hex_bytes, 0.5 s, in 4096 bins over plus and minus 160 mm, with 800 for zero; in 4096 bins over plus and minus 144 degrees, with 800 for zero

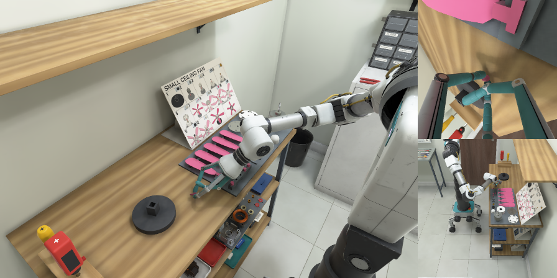R -44 728 615, -70 71 -11, 49 35 -80, 28, tips 0 -10 199, -33 -18 152, -11 7 201. Base. Camera 1544, 0 61 79, 100 0 0

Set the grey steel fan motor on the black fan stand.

93E81158372696376DECB800800800800800800800800800800800800
